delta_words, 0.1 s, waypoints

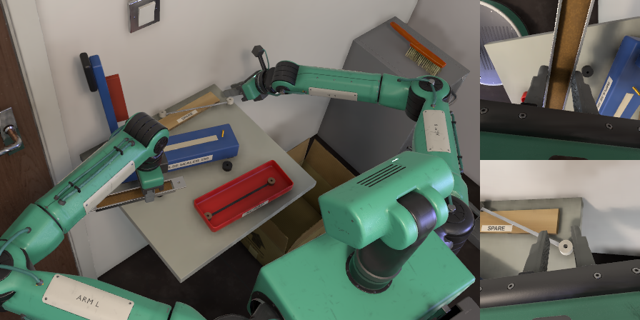R 120 1158 1106, -64 68 34, 57 14 81, 29. L -85 1060 671, 0 100 0, -36 0 93, 31. Base. Camera 1216, 10 80 59, 99 -12 0

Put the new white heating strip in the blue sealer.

R right 1 down 27 near 2 L away 1 tipaway 0 close 10 B500500500
